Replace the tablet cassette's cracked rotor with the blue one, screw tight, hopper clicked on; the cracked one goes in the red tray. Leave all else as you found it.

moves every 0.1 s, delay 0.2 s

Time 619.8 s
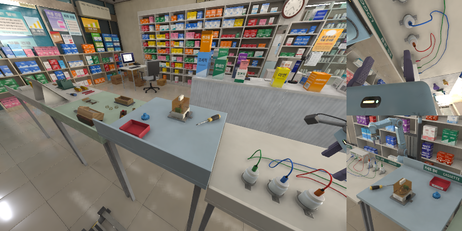C531 R619573310494599511553494584072e563521248

hold
B500503500
B500510500
B500520500
B500530500
B501539500
B501547500
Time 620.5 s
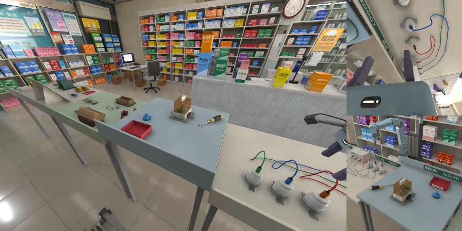C531 R619573310494599511553494584072e565521247

B500554500
B500559500
B501562500
B501565501
B500566501
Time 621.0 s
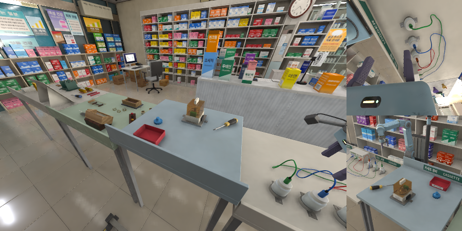C531 R619573310494599511553494584072e563521248

B501564500
B501562500
B500558500
B501554500
B501546500
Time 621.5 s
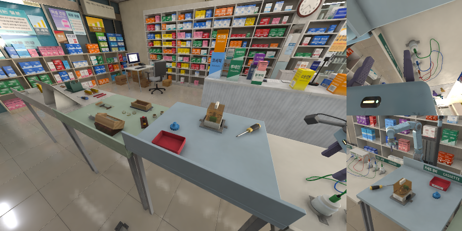C531 R619573310494599511553494584072e563521248

B500538500
B500529500
B500520500
B500509500
hold
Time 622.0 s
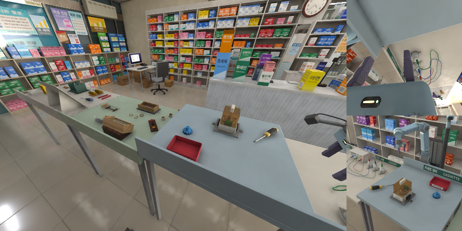C531 R619573310494599511553494584072e564521248

hold
hold
hold
hold
hold
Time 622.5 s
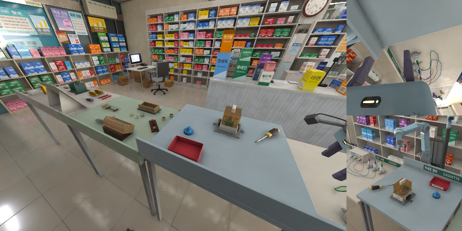C531 R619573310494599511553494584072e563521248

R500497500
R500490500e500491500
R500483500e500482500
R500479500e500478500
R500481500e500479500
R500486500e500483500
R500494500
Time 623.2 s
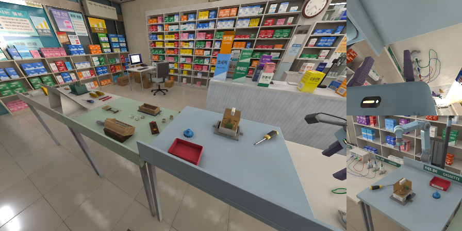C531 R619573310494599511553494584072e563521248

hold
hold
hold
R500499500500499500500
R499498504502495500500
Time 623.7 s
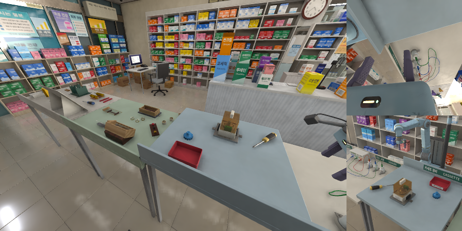C531 R619573310494599511553494585072e563521248

R497497509504488499496
R494496517506477498500
R492495524508467497493
R491496528509460496500
R489497530508457494496
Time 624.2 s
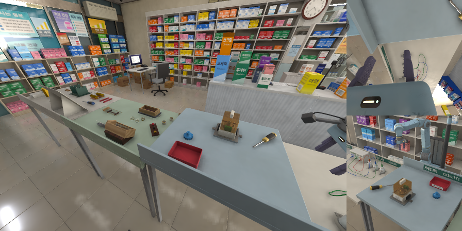C531 R617571319491598519515483597065e564522250

R489498530506457492500
R489499530504456490497
R491500529502457487500
R491501529501458485497
R491501530501458483500
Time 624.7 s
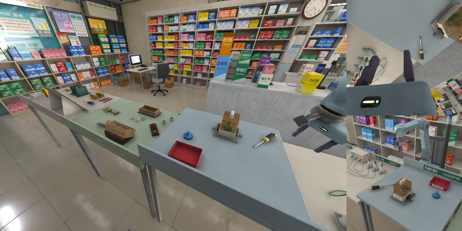C531 R612571333491598519443480580057e566524259

R492502529500460482496
R493502528499461480500
R493503529499461478497
R494504530499461476500
R495504529499463474496
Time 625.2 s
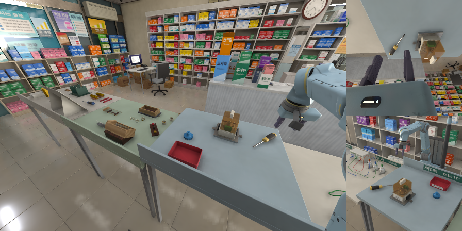C531 R608572349513597518402510516047e565526267

R495504529499464474500
R495503529499464474500
R497504530499465473500
R497504531498465472500
R496504531497465471500
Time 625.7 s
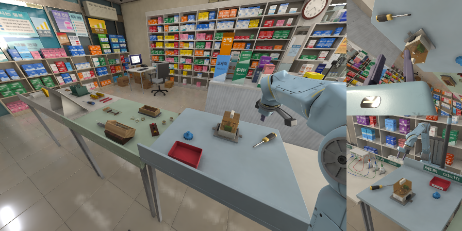C531 R605574368543582537437557447043e562527270

R496504531497465471497
R496504531496465471500
R497505532495466471500
R497505532493468471500
R496506531491469471500
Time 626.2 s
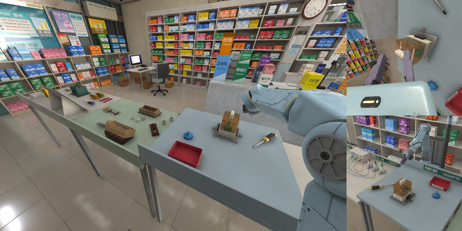C531 R603576385549561562517563424040e561529274

R495507532489469470500
R495507532488470470500
R496508529487473471500
R496509525487477473500
R496507518490485480500
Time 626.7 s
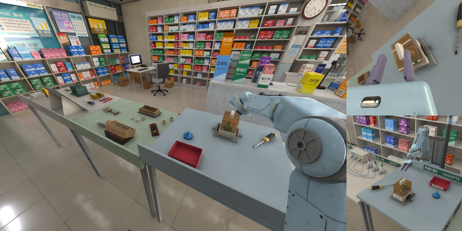C531 R600580401542552574576524440040e565534284

R497505511494491488500
R499502505497495494500
hold
hold
hold
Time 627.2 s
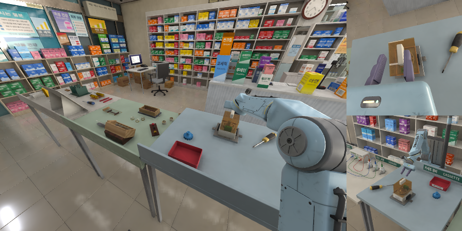C531 R599582406541552575588500453040e567537289

R500504503500501500497
R501509506
R501516511500501500492
R501521513500500500492
R500522510500500500500
R500520505
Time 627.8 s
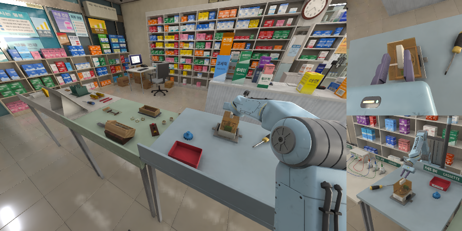C531 R600588410541552575588500452029e567541294

R500514502
R500510501500500500491
R499505501
R498501501
hold
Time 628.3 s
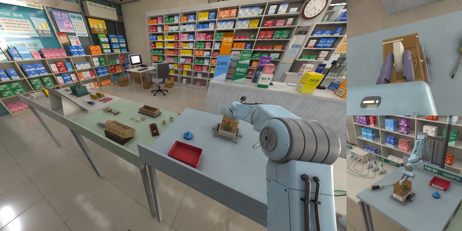C531 R600596412541552575587500451020e565543297

hold
R499500500500500500480
hold
hold
hold
hold
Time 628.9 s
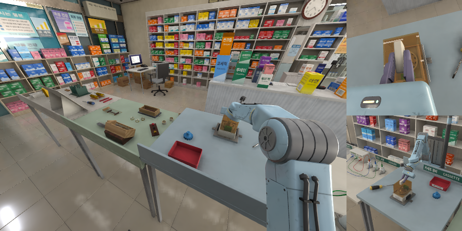C531 R599596412541552575587500451017e565543297

hold
R500491500
R500482500
R500470499
R500465499
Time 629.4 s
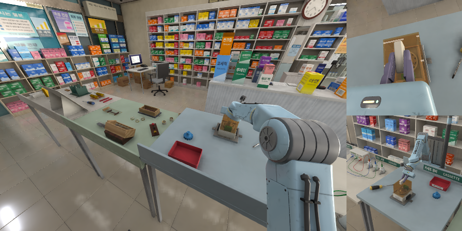C531 R599592412541552575587500452017e566543296

R499459500
R497461502
R484474512
R467492523
R456509530
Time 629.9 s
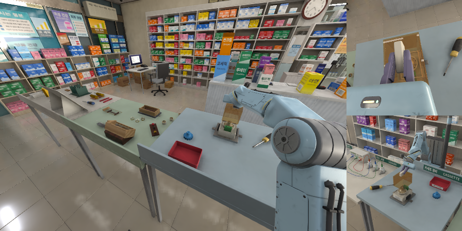C531 R594573416541552575587501451017e568542295

R455520530
R457528529
R458536528
R463542525
R468545521
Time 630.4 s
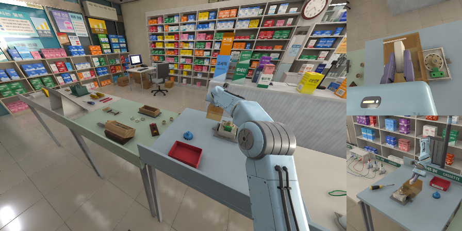C531 R572588431542552575587500451017e557555310

R477542515
R486536509
R493525504
R498515501
R500508499
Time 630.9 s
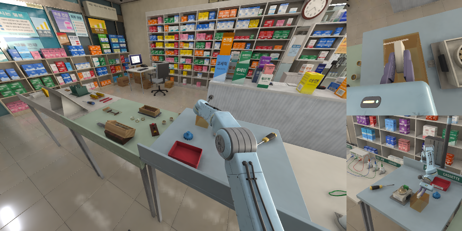C531 R562607438542552575587500451017e549567319

R500505500
R500502500
hold
hold
R501500501500501500511
hold
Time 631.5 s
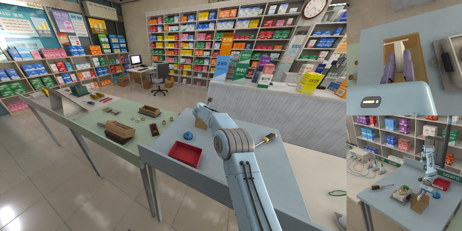C531 R563609437542552575587500451017e548567319

R501499500
R502499499
hold
hold
hold
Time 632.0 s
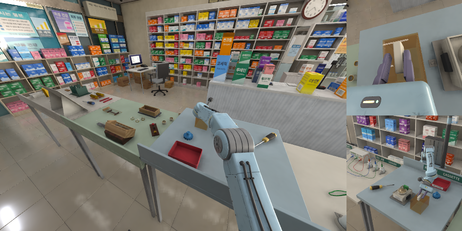C531 R563608437542552574587500451028e548567319

R500492499
R500484500
R500476500
R502474497500500501513
R514478484498500501500
R528485468497500501529
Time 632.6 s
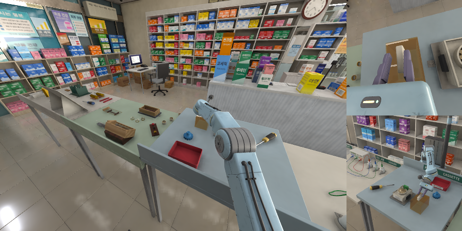C531 R564599437542552574587501451028e550565318

R537493458496500502500
R540500454495500503521
R541507453495500503500
R541511452495500503500
R537515456496500502500
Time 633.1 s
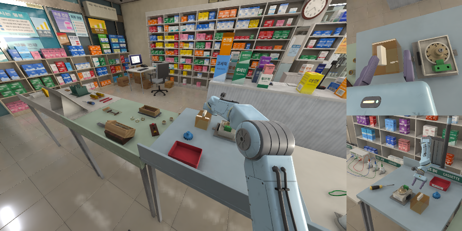C531 R582596415540559571587500451068e560545300

R533519462496500502500
R523518473497500502500
R513513486498500501500
R505508494
hold
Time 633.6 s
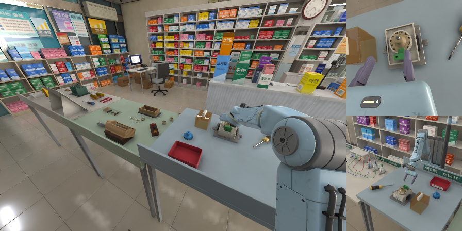C531 R596604398537564568587501451068e566538290

hold
hold
R500505504500500500494
R501512507499500500488
R501519509
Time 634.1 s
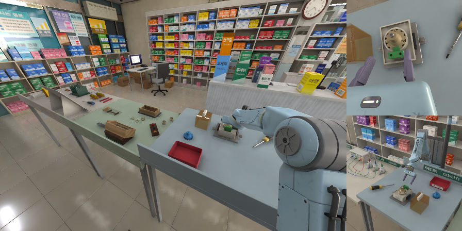C531 R597606398537564567587500451066e566538290

R500522508
R499519505
R499512502500500500491
R499505500
R499502501
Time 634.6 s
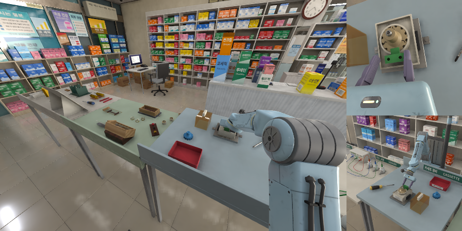C531 R597615401537565567587500451054e565542296

R499501501
hold
R499500500
R499500500500500500460
R499500500500500500460
R499500500500500500460
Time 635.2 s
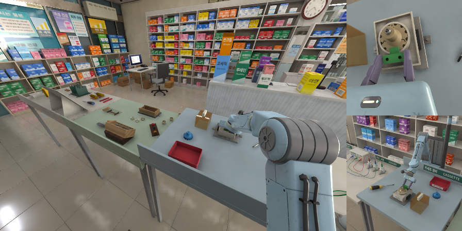C531 R597616401537565566587500451047e564543297

R499500500500500500490
R500500500500499500490
R500500500500499500490
hold
hold
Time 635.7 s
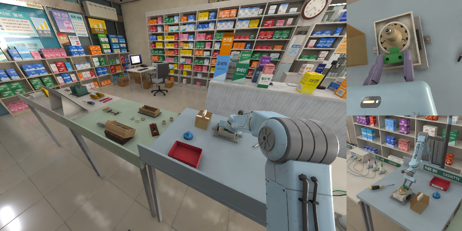C531 R597616401537565567588500452043e564543297

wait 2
R500491500
R500482500
R500471500
R498469497
R490484483
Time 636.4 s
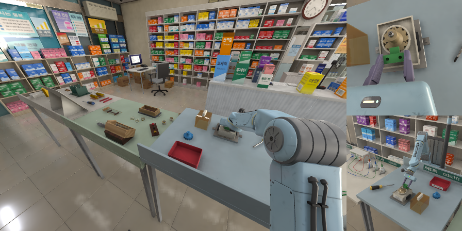C531 R597607401537565567588499452043e567541294

R482503470
R482515471
R489520480
R493524485
R491524485e486500502
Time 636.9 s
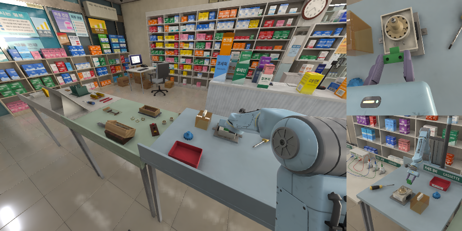C531 R590611389537565567588500452043e559535286

R492525486
R496526490
R496527493
R497522495
R499517498
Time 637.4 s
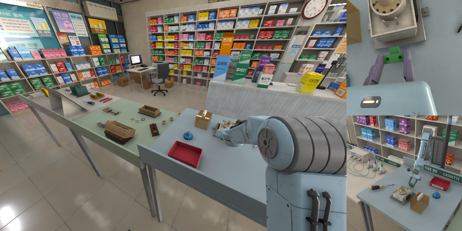C531 R586625383537565567588499452043e556536289

R499510500
R499506500
hold
R501502500
hold
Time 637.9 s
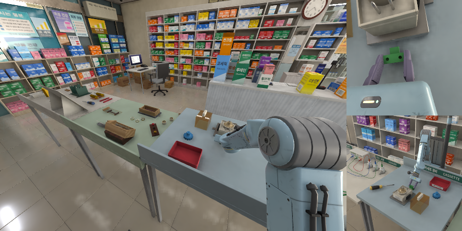C531 R586629383537564567588500452043e559538291

hold
R500500500499500500511
R500499501
R501499500500500500500
R502499499
R502499499
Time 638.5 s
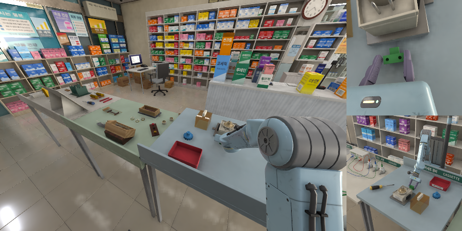C531 R586629383537565567588500452054e559538291

hold
hold
R500495500
R500490500
R500485500
R502482501500501500500
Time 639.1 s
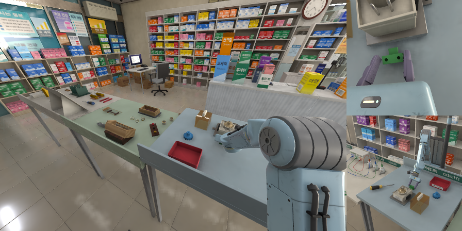C531 R586627383537565567588500452054e558537290

R516479501501506500500
R531478502502511501503
R544481503502515501500
R550485503501516501500
R554490503500515501500
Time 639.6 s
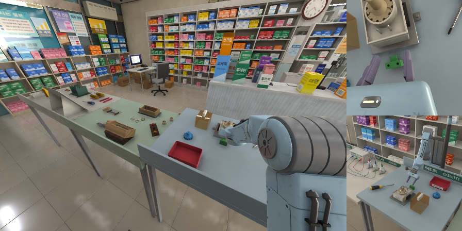C531 R599616384546564562580501440057e556536288

R556493504499515501503
R554497505498513502500
R554499505498512502500
R556500504498511502500
R555503505497510503500
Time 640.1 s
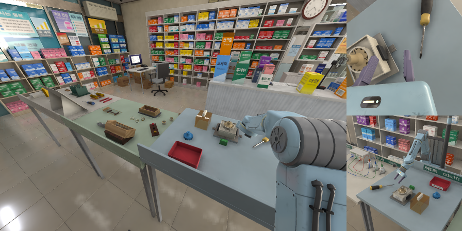C531 R628612385558567546561502421060e572542294

R554506505497509504500
R553510505496508504500
R549514505496506504500
R544517505497505504500
R531514503498504503500
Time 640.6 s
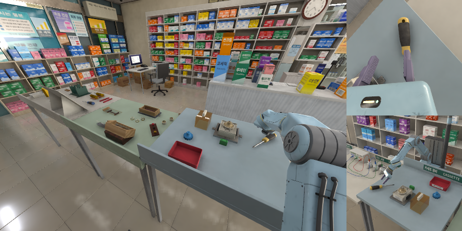C531 R658617388560574532547500412060e592556301

R519511501498502502500
R507505501
R502502500
R500499500500500500500
hold
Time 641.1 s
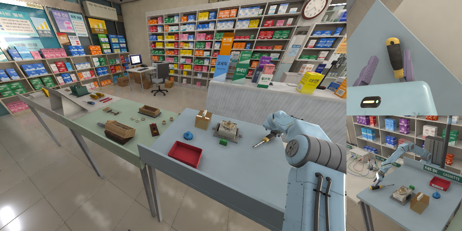C531 R667622388558577528543500410060e599565304

hold
R499506502500500500493
R497513505501500500487
R497521506
R497524504500499500500
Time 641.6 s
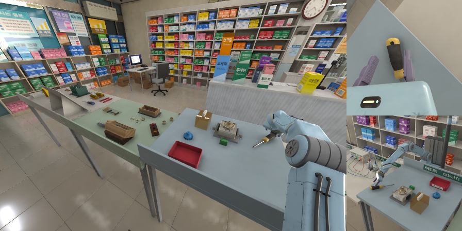C531 R667624389558577528543500410047e599566305

R498520503
R499513502500500500491
R499506501
R499502501
hold
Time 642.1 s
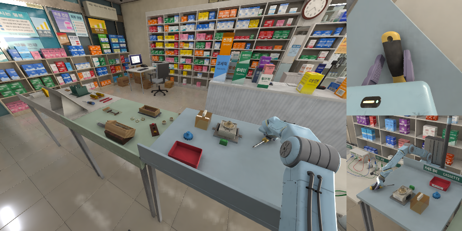C531 R666633391558577528544500410038e599569308

hold
R500500500500500500462
hold
hold
hold
